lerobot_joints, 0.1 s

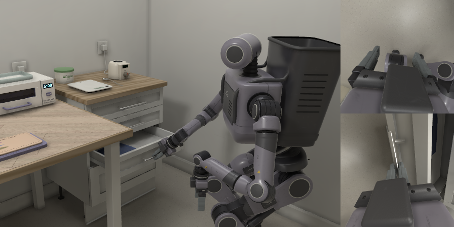R joints 22 36 -59 99 -7 -73 11, 473 -254 462, 64 -27 -72, 53 -53 67, 12. L joints 4 30 -41 118 25 -99 49, 278 179 454, 0 0 -100, 0 -100 0, 94. Torso joints 119. Camera 484 1511 1324, -5 -94 -33, -100 4 2
{"right_j1.pos": 22.0, "right_j2.pos": 36.0, "right_j3.pos": -58.6, "right_j4.pos": 99.1, "right_j5.pos": -7.0, "right_j6.pos": -73.0, "right_j7.pos": 11.0, "right_grip.pos": 13, "left_j1.pos": 3.7, "left_j2.pos": 30.1, "left_j3.pos": -41.5, "left_j4.pos": 118.0, "left_j5.pos": 25.0, "left_j6.pos": -98.9, "left_j7.pos": 48.7, "left_grip.pos": 100, "t1.pos": 118.8}

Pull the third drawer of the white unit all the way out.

{"right_j1.pos": 19.3, "right_j2.pos": 34.2, "right_j3.pos": -59.1, "right_j4.pos": 104.8, "right_j5.pos": -5.6, "right_j6.pos": -78.5, "right_j7.pos": 11.7, "right_grip.pos": 0, "left_j1.pos": 3.7, "left_j2.pos": 30.1, "left_j3.pos": -41.5, "left_j4.pos": 118.0, "left_j5.pos": 25.0, "left_j6.pos": -98.9, "left_j7.pos": 48.7, "left_grip.pos": 100, "t1.pos": 118.9}
